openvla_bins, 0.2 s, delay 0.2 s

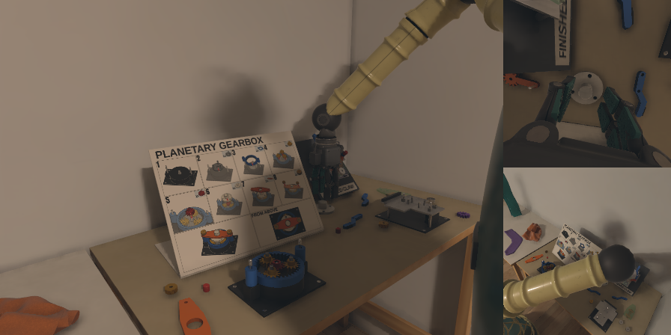R 230 74 1117, 3 96 27, 43 23 -87, 52. Base. Camera 431, -3 -97 -26

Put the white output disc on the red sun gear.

127 140 131 128 128 128 90 128 128 128
